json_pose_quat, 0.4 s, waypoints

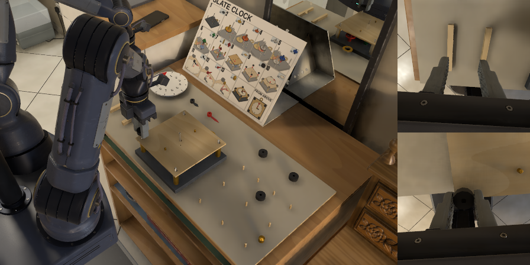R 345 -40 114, 0 0 -100, 1 -100 0, 27. L 442 162 142, 0 -1 -100, 1 -100 1, 40. Base. Camera -46 -748 914, 46 53 -71, 76 -65 1
{"right": {"position": [0.345, -0.040, 0.114], "rotation": [0.002, 1.000, 0.004, 0.001], "gripper": 0.027}, "left": {"position": [0.442, 0.162, 0.142], "rotation": [0.003, 1.000, 0.004, 0.001], "gripper": 0.040}, "base": [0.000, 0.000, 0.000]}

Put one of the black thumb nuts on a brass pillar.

{"right": {"position": [0.345, -0.040, 0.110], "rotation": [0.002, 1.000, 0.006, 0.000], "gripper": 0.000}, "left": {"rotation": [0.001, 1.000, 0.003, 0.000]}}
